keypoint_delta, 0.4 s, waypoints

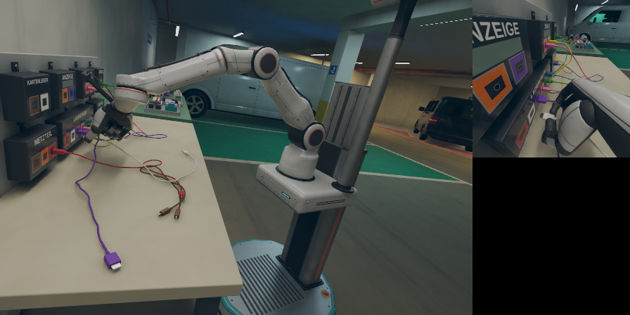R -451 304 824, -53 84 -9, -15 1 99, 2, tips 26 50 155, 26 83 156, 9 64 89, -15 62 79, -31 60 71. Base. Camera 1210, 6 31 95, 98 -18 0

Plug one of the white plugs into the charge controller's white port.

R484496493501502510503501501t501508496i502492495m500500500r500500499l500500500 B500500500
